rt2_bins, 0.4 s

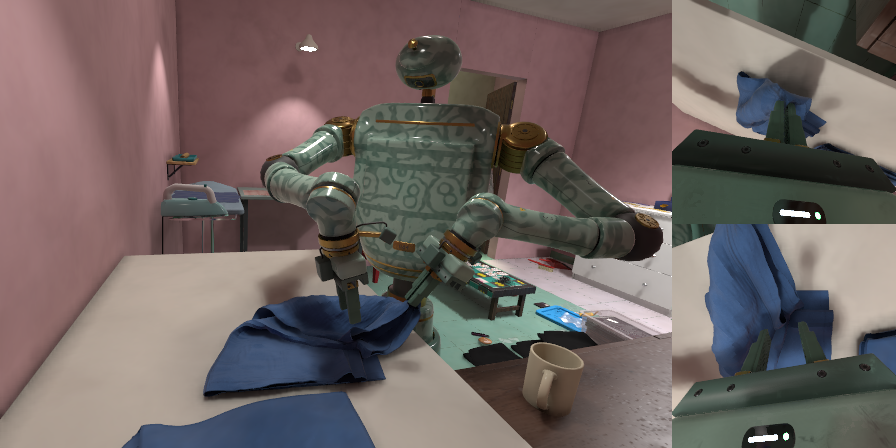R 499 -20 935, -19 14 -97, 74 67 -4, 40. L 383 75 934, 15 -49 -86, 72 65 -25, 3. Base. Camera 1052 168 1227, -90 -37 -22, -39 92 7

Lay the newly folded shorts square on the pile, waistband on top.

0 159 125 109 116 110 130 221 128 128 128 128 128 128 241 128 128 128
